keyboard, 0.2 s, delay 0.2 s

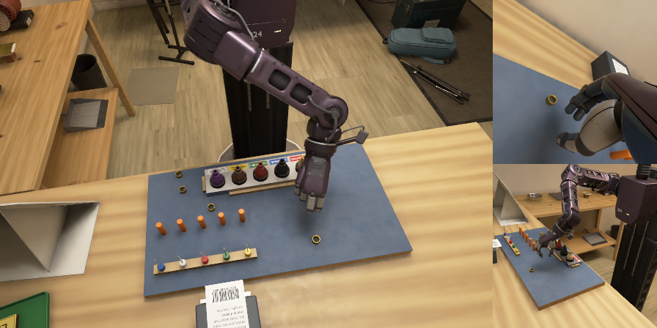R 117 620 346, -1 100 -2, -28 -2 -96, 23, tips 13 21 105, 20 57 105, 5 58 105, -8 33 56, -18 33 50. Base. Camera 719, -5 81 59, 100 6 0

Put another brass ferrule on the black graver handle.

> f11 s18 q2
